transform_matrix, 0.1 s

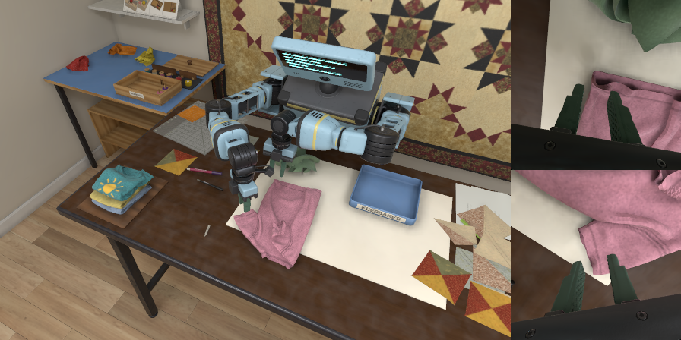R 613 -99 66, 2 1 -100, 61 79 1, 29. L 410 -74 57, 12 -3 -99, -8 100 -4, 29. Base. Camera 1247 284 900, -65 -35 -68, -46 89 -1
right matrix: -0.795 0.606 0.016 0.613 0.607 0.795 0.006 -0.099 -0.009 0.015 -1.000 0.066; gripper: 0.029
left matrix: -0.989 -0.078 0.122 0.410 -0.082 0.996 -0.029 -0.074 -0.120 -0.039 -0.992 0.057; gripper: 0.029
base: 0.000 0.000 0.000

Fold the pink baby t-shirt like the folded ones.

right matrix: -0.803 0.595 0.016 0.616 0.595 0.803 0.006 -0.103 -0.009 0.015 -1.000 0.049
left matrix: -0.990 -0.071 0.125 0.412 -0.074 0.997 -0.021 -0.075 -0.124 -0.030 -0.992 0.043
